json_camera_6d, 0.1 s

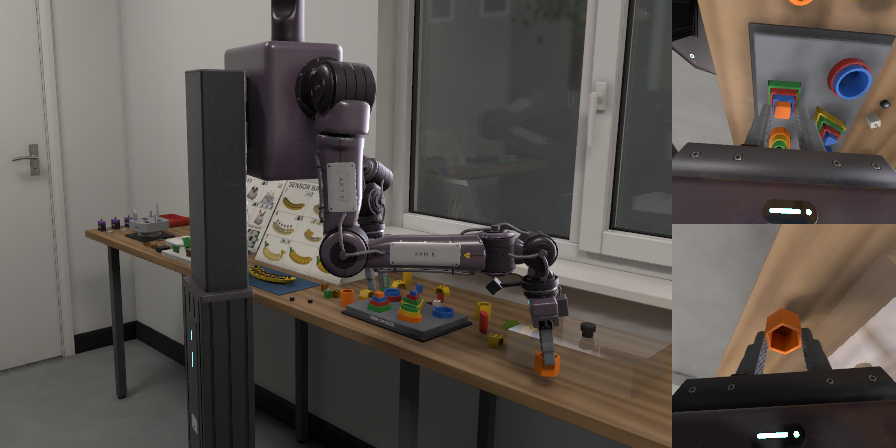R 410 251 1283, 16 98 15, 21 -18 96, 39. L 105 152 1680, 11 99 6, 75 -13 65, 29. Base. Camera 556, 1 -98 -19
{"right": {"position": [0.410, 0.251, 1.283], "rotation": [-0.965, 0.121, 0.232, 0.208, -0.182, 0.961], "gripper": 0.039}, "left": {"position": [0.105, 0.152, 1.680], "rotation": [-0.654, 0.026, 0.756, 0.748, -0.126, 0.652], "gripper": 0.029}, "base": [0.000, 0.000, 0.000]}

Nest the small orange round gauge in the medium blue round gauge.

{"right": {"position": [0.402, 0.212, 1.296], "rotation": [-0.972, 0.126, 0.198, 0.174, -0.184, 0.967], "gripper": 0.000}, "left": {"position": [0.085, 0.139, 1.704], "rotation": [-0.710, 0.034, 0.703, 0.694, -0.137, 0.707], "gripper": 0.029}, "base": [0.000, 0.000, 0.000]}
